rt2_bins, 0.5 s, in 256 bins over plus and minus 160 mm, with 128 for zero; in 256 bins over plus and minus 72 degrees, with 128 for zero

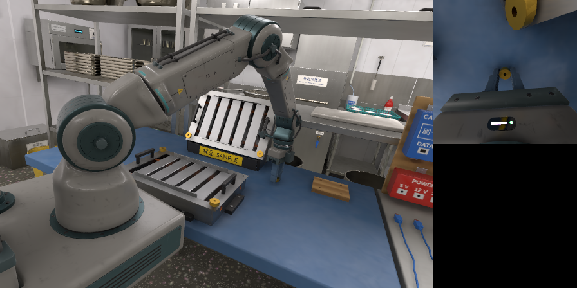R 655 -137 836, 1 -1 -100, 99 -10 1, 25. Base. Camera -158 -400 1221, 79 53 -32, 58 -81 11

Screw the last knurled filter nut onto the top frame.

0 121 131 189 128 128 135 253 128 128 128
